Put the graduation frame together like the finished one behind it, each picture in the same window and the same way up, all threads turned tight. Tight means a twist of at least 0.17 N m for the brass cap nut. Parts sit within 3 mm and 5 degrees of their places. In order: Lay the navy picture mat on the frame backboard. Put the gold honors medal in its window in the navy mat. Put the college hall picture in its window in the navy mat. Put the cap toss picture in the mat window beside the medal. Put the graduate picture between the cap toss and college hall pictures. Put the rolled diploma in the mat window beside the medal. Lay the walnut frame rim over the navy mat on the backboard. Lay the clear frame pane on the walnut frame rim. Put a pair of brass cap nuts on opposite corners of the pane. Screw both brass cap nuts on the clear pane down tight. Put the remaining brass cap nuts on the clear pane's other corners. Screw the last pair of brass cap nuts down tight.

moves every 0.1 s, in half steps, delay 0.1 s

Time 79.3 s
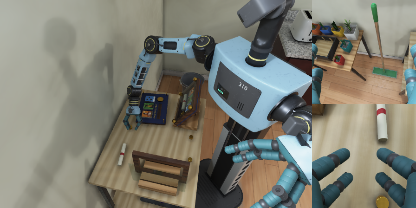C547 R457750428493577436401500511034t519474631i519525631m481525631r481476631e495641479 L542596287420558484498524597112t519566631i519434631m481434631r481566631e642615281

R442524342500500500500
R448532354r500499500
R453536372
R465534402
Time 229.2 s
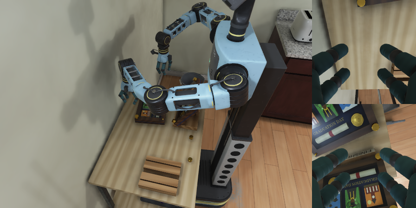C547 R506703510504600498548500588039t518472631i519527631m481527631r481473631e560632560 L461703442499600495598500478039t519528632i519472631m481473631r481527631e504641381

B498492551
L504498497 B499494535
B499497516
hold
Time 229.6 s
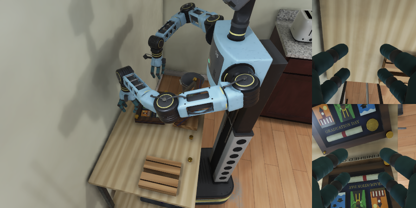C547 R499703503505600498538500592039t518472631i519527631m481527631r481473631e548632559 L462704430500600495599500489039t519528632i519472631m481473631r481527631e510641374

hold
hold
hold
hold
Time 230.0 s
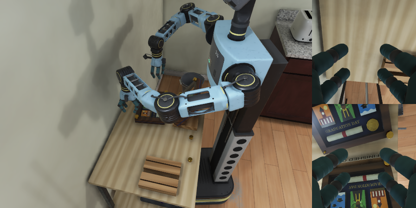C547 R500703503505600498539500592039t518472631i519527631m481527631r481473631e548632559 L462703430500600495599500489039t519528632i519472631m481473631r481527631e511641374

hold
E502501
E518505
E547513
E582523
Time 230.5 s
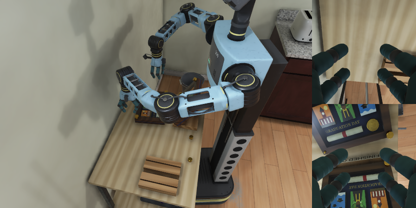C547 R500703503505600498538500592039t518472631i519527631m481527631r481473631e548632559 L462703431500600495599500489039t519528632i519472631m481473631r481527631e511641374

E613532
E631537
E634538
E620534
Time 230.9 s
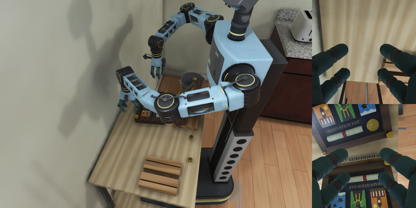C547 R500703503505600498538500592039t518472631i519527631m481527631r481473631e548632559 L462703430500600495599500489039t519528632i519472631m481473631r481527631e511641374

E591525
hold
hold
hold
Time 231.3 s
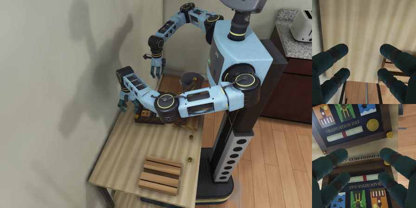C547 R500703503505600498538500592039t518472631i519527631m481527631r481473631e548632559 L462703430500600495599500489039t519528632i519472631m481473631r481527631e511641374

hold
hold
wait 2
L515514492503500503500
R504500496 L530530485506502508500
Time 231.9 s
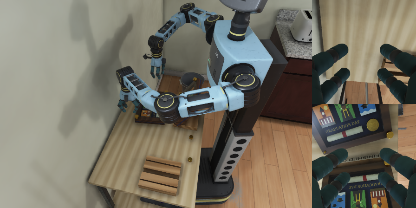C547 R500703503505600498538500592039t518472631i519527631m481527631r481473631e548632559 L462703430500600495599500489039t519528632i519472631m481473631r481527631e511641374

R511512488504492498500 L555558472512504514500
R519526477511484497500 L579578461519504518500
R531548455521468492500 L603594450526504519500
R541566432526456489500 L618600442535504518500
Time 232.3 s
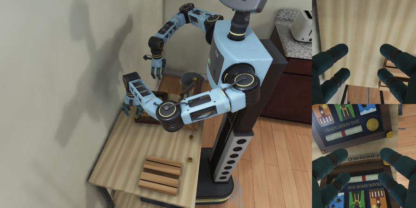C547 R501705502505600500536498593039t518472631i519527631m481527631r481473631e546633558 L468711428493600499599506487039t519527632i519472631m481473631r481527631e513646364

R542576403531446487500 L630598435540502515500
R540576379531442487500 L637592430546500512500
R531564360526442489500e378568355 L643582427551496506500
R520550348522446491500 L645576427554492503500
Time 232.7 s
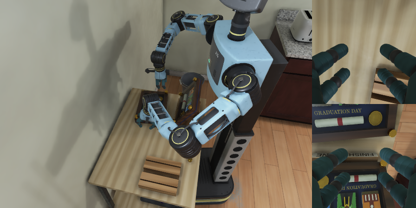C547 R507717487510598519506480598039t518472631i519527631m481527631r481472631e527645542 L488728418483596522597520489039t519527632i519472631m481473631r481527631e532655336

R510534341517452494500 L647572426555488496500
R504524338511458497500 L647570426555486493500
R503516337507464498500 L645572427553482489500
R500512337503468500500e466524336 L646576430553478486500
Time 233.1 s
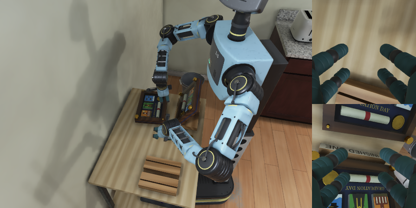C547 R508723467508595530483471594039t518472631i519527631m481527631r481472631e516651523 L508738408482588544598520499039t519527632i519472631m481473631r481527631e548654323

R499510339497472503500e480516341 L643580438550474484500
R499508339493476507500e495510349 L635582442545470484500
R506510340488480510500e508510361 L617576447536470484500
R516516344482484516500e518512373 L597566456528476487500
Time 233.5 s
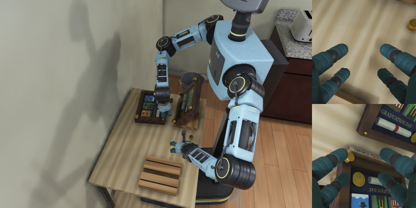C547 R507725438502594533467470590039t518472631i519527631m481527631r481472631e512655492 L533751397481572566598508518039t519527632i519472631m481473631r481527631e558651318

R538534358474492525500e528522401 L571548470519484491500
R561554383467498533500e541546434 L549532482512490492500
R589576424461506537500e578606492 L528516493
R608590468458512540500e626656543
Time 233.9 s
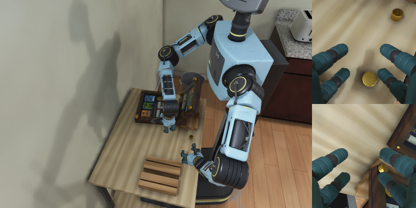C547 R513731416488597522466476591039t518472631i519527631m481527631r481472631e518661479 L543759392478566572596501528039t519527632i519472631m481473631r481527631e556654320

R615598513459518539500e671676583
R617600544463520537500e701658600
R615598564470520535500e717622604
R609592573475520534500e721584599
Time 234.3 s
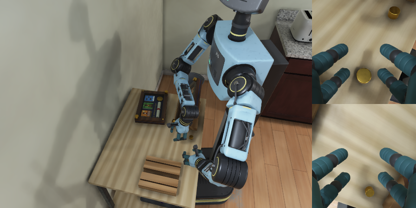C547 R529746416471596503477490597039t518472631i519527631m481527631r481472631e545686492 L544759392479566572596500529039t519527632i519472631m481473631r481527631e556654320

R597580572480516528500e705548584
R581566563484512523500e681520566
R559548551489508517500e635504545
R538534538e592496527
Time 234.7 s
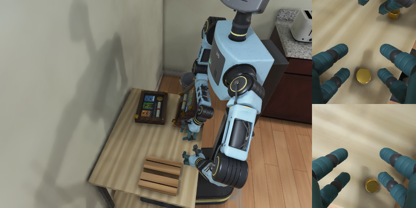C547 R543758425458591496487498599039t518472631i519527631m481527631r481472631e574692502 L544759392479566572596500529039t519527632i519472631m481473631r481527631e556654320

R521518525496502507500e553496516
Re526496507
hold
hold
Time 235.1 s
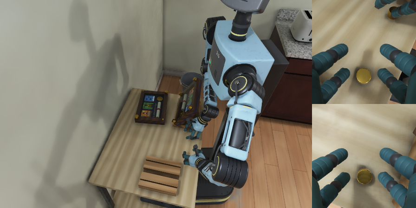C547 R546761428455589495488499599039t518472631i519527631m481527631r481472631e580691504 L544759392479566572596500529039t519527632i519472631m481473631r481527631e556654320

hold
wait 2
L500500503
R500502503 L500500506
hold
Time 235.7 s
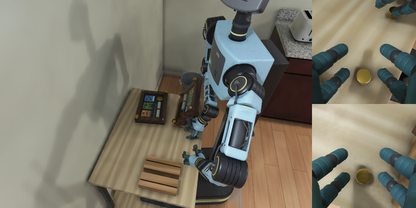C547 R546761429455589495488500599039t518472631i519527631m481527631r481472631e580691505 L544759392479566572596500529039t519527632i519472631m481473631r481527631e556654320

L499500504
R500500503 L500500503
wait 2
R504508501500502500500t500502500i500497500m500497500r500503500 L501508501t500497499i500504499m500503500r500497500
R506518500t500507499i500490498m500490498r500509498e514500491 L501518501t500493498i500510498m500509498r500491498
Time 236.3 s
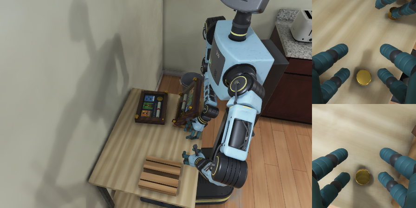C547 R546761429455589495488500599039t518472631i519527631m481527631r481473631e580691504 L544760393479566572596500529039t519527632i519472631m481473631r481527631e556655320

R507524501t500503499i500496499m500495499r500504499e519500488 L501526501t500496499i500505499m500504499r500496499
R506526500t500499500i500501500m500501500r500499500e521500489 L501528501t500501501i500498501m500499501r500501501
R503522503i500504501e517500491 L501526501t500503501i500496501r500504501
R501516501t500505501i500497501m500497501r500504501e518498492 L501520501t500496501i500503501m500503501r500497501
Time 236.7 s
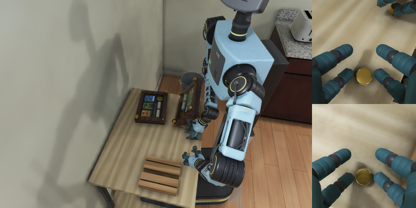C547 R547765429455589495489499599032t518475631i519523630m481523630r481476630e583691503 L544764392479566572596500529031t519524631i519477631m481476631r481523631e555658323

R500510503t500510501i500491501m500494501r500509501e517498494 L501512501t500495500
R499506501t500502500i500496500m500497500r500503500e517498494 L501508501t500494500i500505500m500505500r500495500
R501504501t500506498i500489497m500489497r500510497e514498497 Lt500494500i500505500m500505500r500495500
Rt500510496i500483494m500481494r500517494 Li500505500m500505500r500495500
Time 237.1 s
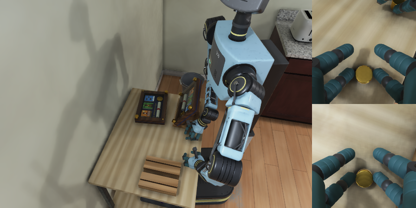C547 R547767429455589495489499599021t518481631i519518631m481520631r481481631e585691502 L544766392479566572596500529022t519519631i519481631m481480631r481520631e554659324

Rt500513495i500481492m500479492r500520492 Lt500498499i500504499m500504499r500496499
Ri500488494 Lt500496497i500508496m500510496r500490496
Ri500495497 Lt500492496i500514494m500517493r500484493
Rt500497502i500505503m500490497r500510497 Lt500491496i500515493m500519492r500481492
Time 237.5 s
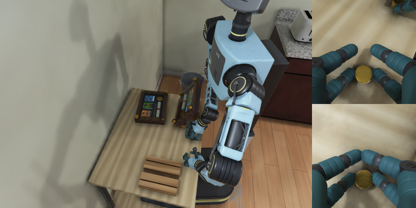C547 R547767429455589495489500599000t518491627i519503625m481517631r481482630e586691501 L544766392478566572596500529009t519513629i519488629m481482631r481518631e554659324

Rt500493503i500510504m500496499r500504499 Lm500519492
Lt500497499i500505498
Rt500500499i500499500m500488496r500511497 Lt500503502i500496502m500510497r500491497
Rt500507497i500489496m500481493r500519493 Lt500507503i500490504m500503499r500497499
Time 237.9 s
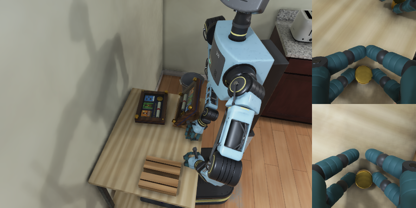C547 R547767429455589495489500599010t518485630i519511629m481518631r481481631e586691501 L544766392478566572596500529000t519508627i519496626m481482631r481517631e554659324

R501494501t500508496i500488494m500480491r500520492
R500478503t500505498i500492496m500481492e519496503 Lt500501500i500498501m500509497r500491497
R496456504499498499500t500502500i500498499m500483493r500517493e534490510 Lt500493497i500509496m500517494r500484494
R486430509496496496500t500495503i500507503m500493498r500507498e546486518 Lt500491496i500513494m500519492r500481492
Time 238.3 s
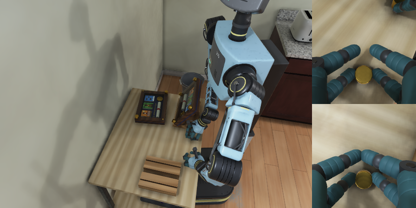C547 R547765429455589495489500599000t518491627i519504626m481517631r481482631e588690502 L544766392479566572596500529008t519513630i519489629m481482631r481518631e554659324

R472406515491492495500t500493503i500510504m500496499r500504499e537486531 L500494503t500494497i500510495
R454382523488490492500t500495501i500507502m500494498r500506498e515490546 L500480503t500499500i500503499m500516494r500484494
R440364530487486491500t500503498i500497498m500486495r500514495e492494553 L493464510499506501500t500505502i500493503m500506498r500494498
R431352534485484489500t500509497i500490495m500480492r500520492e474496552 L476456527496514507500t500507503i500490504m500503499r500497499
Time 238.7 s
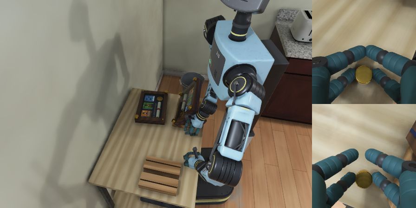C547 R543751430458590490485504599008t518485630i519510629m481518631r481481631e592689508 L544765392479566572596500529000t519509628i519495626m481482631r481518631e555658322

R428344537484482488500t500508497e464498545 L454454550492526512500t500505502i500493503m500505499r500495499
R428342537482482487500m500481492e455502532 L431456578488538516500t500497499i500503499m500513496r500487496
R428342537482480487500t500498500i500502501m500488495r500512495e446506518 L418456598484548518500t500491496i500512494m500519492r500481492
R431342537481480485500t500493503i500510504m500496499r500504499e434510504 L410454613482552519500
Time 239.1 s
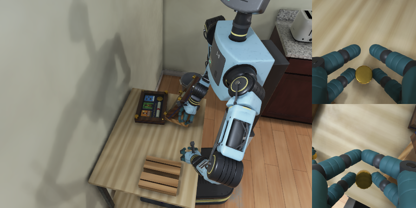C547 R532728435466592480478513597000t518491627i519504626m481517631r481482631e586689514 L537758400485568572599507515005t519512629i519490628m481482631r481518631e549654323

R428342537481478485500e412512495 L408452619482552516500t500496498i500507496
R429342536481478485500t500499501i500502501m500491497r500510497e400512479 L409450623484550515500t500502501i500498501m500511496r500489496
R428344534481476485500t500506497i500491496m500483493r500518493e388508465 L416450627485544511500t500508503i500490504m500503499r500497499
R432344536481476485500t500508496i500487494m500481491r500520491e363494472 L424452631489538506500t500507503
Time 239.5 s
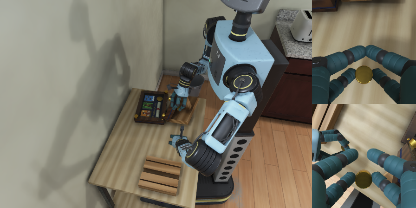C547 R523707439474591469471524593010t518486630i519511629m481517631r481481631e577690513 L525752416496572569598515490000t519508627i519495626m481483631r481518631e534651332

R434344537481476485500i500491496m500481492r500520492e337472494 L431456635492530500500t500501500i500498501m500509497r500491497e375416690
R435344538481476485500t500502500i500497499m500483493r500517493e323448522 L441464638496522496500t500493497i500509496m500516494r500483494e412434688
R432344541479476484500t500495502i500507503m500493498r500507498e323422542 L450478644500514489500t500491496i500513494m500519492r500481492e448466672
R432344541478474483500t500493503i500510504m500496499r500504499e338400558 L464498646506504481500t500494498i500510496e480508650
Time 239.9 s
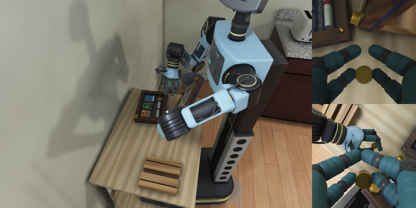C547 R512684444486589457462535586000t518491627i519504626m481517631r481482631e555688511 L513745436507575565595515472005t519511629i519491628m481482631r481518631e513640359

R433342544477472481500t500495501i500507502m500494498r500506498e360382573 L476516638512494475500t500499500i500503499m500516494r500484494
R431344548472470480500t500503499i500497498m500486495r500514495e385368581 L488528619516488474500t500505502i500493503m500506498r500494498
R430354558468468479500t500509496i500488494m500480491r500520492e416368586 L497530592516486477500t500507502i500490503m500503499r500497499
R430376577464462478500t500508497e452382588 L501524564514488485500t500505502i500493503m500505499r500495499
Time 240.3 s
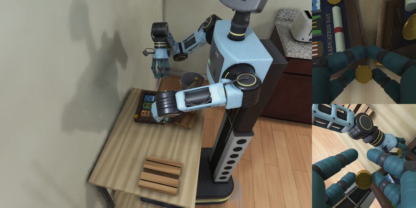C547 R500658452504583445453550573005t518488629i519509628m481517631r481482631e528667524 L508747460517570569596504472002t519511628i519493627m481482631r481518630e512645384

R435420589461462480500i500493497m500481492e488406587 L502516537509490490500t500497499i500503499m500513496r500487496
R453496593467468489500t500498502i500502502m500488496r500512496e533436598 L504510517t500491497i500512495m500519493r500481493
R473568589476478497500t500493503i500510504m500496499r500504499e565472592 Lt500492497
R489620580487488505500e583502578 Lt500496498m500519492
